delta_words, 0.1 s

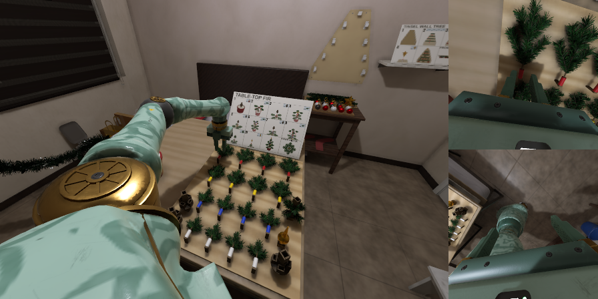R 335 187 -159, 0 100 0, 52 0 -85, 110. L -19 470 650, 1 100 0, 93 -1 -38, 28. Base. Head 59 36. Camera 554, 0 59 81, 100 0 0

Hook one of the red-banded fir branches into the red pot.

R right 0 L left 2 down 7 near 2
